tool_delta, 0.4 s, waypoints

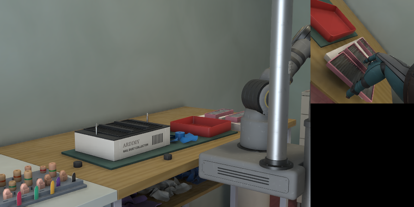R 426 314 1770, 0 100 0, -77 -1 63, 60, tips 13 -10 103, 13 89 104, 5 36 64. Base. Camera 385, 0 15 99, 100 1 0

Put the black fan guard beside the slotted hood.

R512504479500500500483t500512495i500487494m500500499 B500500500
